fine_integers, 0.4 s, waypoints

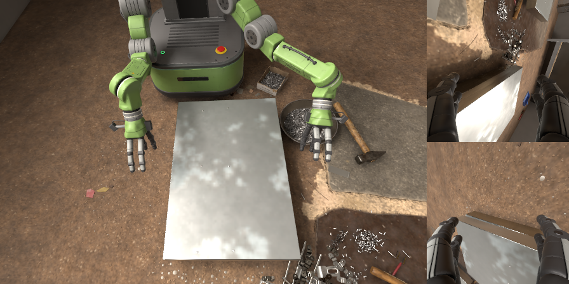R 622 -144 197, 54 5 -84, -84 -3 -54, 126, tips 18 -75 146, 18 74 146, -18 75 146, -18 -75 147. L 606 450 193, 77 -11 -63, 64 1 77, 126, tips 18 75 146, 18 -75 147, -18 -74 146, -18 74 146. Camera 994 170 951, -49 -8 -87, -3 100 -7
62155,-14409,19697,-19227,18447,-5095,12610,1842,-7498,14633,1842,7436,14649,-1842,7479,14647,-1842,-7482,14667,60581,45017,19292,16964,16283,6841,12610,1843,7529,14645,1842,-7455,14704,-1842,-7403,14634,-1842,7383,14647

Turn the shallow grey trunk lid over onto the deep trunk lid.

58619,-15476,24999,-19410,18639,-4809,12610,1842,-7487,14637,1842,7471,14719,-1842,7436,14639,-1842,-7436,14664,56993,45935,24608,17079,16459,6580,12610,1843,7441,14717,1842,-7517,14699,-1842,-7458,14637,-1842,7463,14646
